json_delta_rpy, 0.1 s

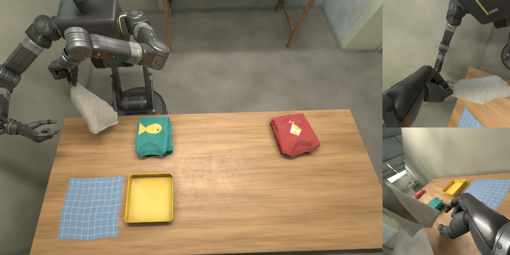R 526 -161 226, -46 81 -36, 87 50 0, 21, tips 15 22 124, 15 72 126, 6 44 75, -10 40 67, -22 39 59. L 445 8 428, 32 -19 -93, 50 87 0, 0, tips 20 -41 125, 17 -52 126, 6 -45 63, -10 -43 56, -22 -42 51. Base. Camera 969 443 1074, -42 2 -91, 7 100 -1

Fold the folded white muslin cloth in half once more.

{"right": {"position": {"x": -8.1, "y": 2.1, "z": 3.1}, "rotation": {"roll": 0.2, "pitch": 0.3, "yaw": -1.9}, "grip": 0.21}}
